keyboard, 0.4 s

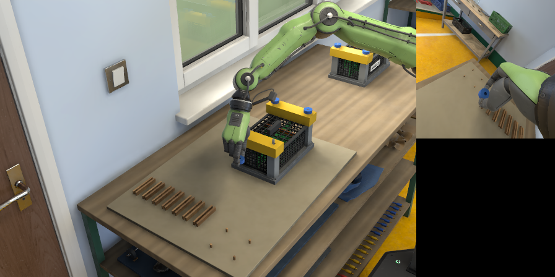R 42 841 1160, 0 100 0, -38 0 -93, 12, tips 15 28 124, 15 67 125, 7 45 63, -10 43 56. Base. Camera 1037, -3 55 83, 100 6 0

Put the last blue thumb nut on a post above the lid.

> d2 r2 w2 x12 B -102 0 0.2
